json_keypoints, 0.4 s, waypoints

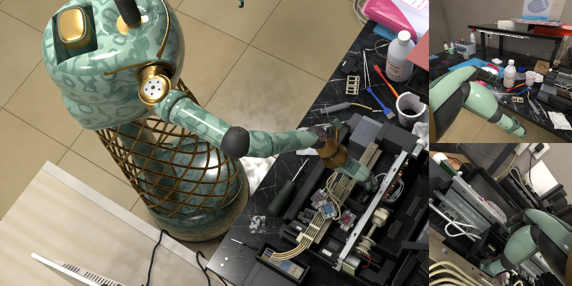R 507 -427 118, 13 -12 -99, 65 -74 17, 39, tips 13 2 103, 13 69 105, 5 37 60. L 369 81 292, 10 -74 -67, -99 -10 -3, 81, tips 13 10 103, 18 -89 104, 3 -89 105. Camera 278 -1038 1772, -6 44 -89, 97 -19 -16
{"right": {"points": [492.0, -413.0, 235.9, 487.8, -405.4, 112.6, 526.3, -448.7, 122.7], "thumb": [12.5, 2.0, 103.4], "index": [12.9, 69.2, 105.1], "middle": [5.3, 37.4, 60.0]}, "left": {"points": [357.8, 169.2, 372.9, 319.2, 75.7, 290.9, 419.3, 85.9, 294.0], "thumb": [12.7, 10.3, 103.3], "index": [17.8, -89.0, 104.3], "middle": [3.4, -89.5, 105.3]}}

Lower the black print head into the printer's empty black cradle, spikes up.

{"right": {"points": [454.5, -375.3, 293.9, 471.3, -390.1, 173.2, 502.8, -425.5, 192.9], "thumb": [12.5, 9.7, 104.3], "index": [12.8, 69.5, 104.9], "middle": [5.3, 37.1, 61.5]}, "left": {"points": [358.3, 168.6, 373.0, 319.8, 75.1, 291.1, 419.8, 85.3, 294.2]}}
